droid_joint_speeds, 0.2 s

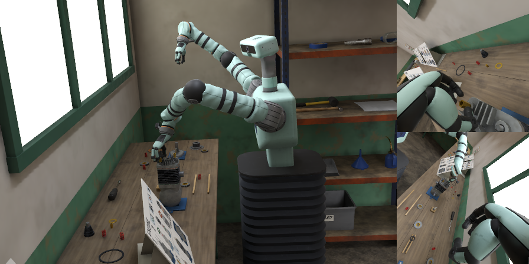R joints 112 84 -71 51 -105 140 65, 441 -440 550, 9 -3 -100, 34 94 1, 12, tips 14 22 91, 14 57 92, 6 36 63. L joints 115 41 -114 98 -122 100 -72, 502 154 224, 1 -1 -100, -45 -89 0, 13, tips 14 -20 91, 15 -56 91, 5 -36 59. Torso joints 328. Base. Camera 191 1995 886, 7 -96 -28, -100 -5 -7

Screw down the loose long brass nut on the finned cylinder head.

[0.00, 0.00, 0.00, 0.00, 0.00, 0.00, -0.01, 0.86, 0.000, 0.000, 0.000, 0.000, 0.000, 0.000, 0.000, 0.000, 0.000, -0.13, -0.52, -0.04, -1.12, 0.68, 1.01, 0.54, 0.85, 0.000, 0.000, 0.000, 0.000, 0.000, 0.000, 0.000, -0.001, 0.008, 0.000, 0.000, 0.000, 0.00]
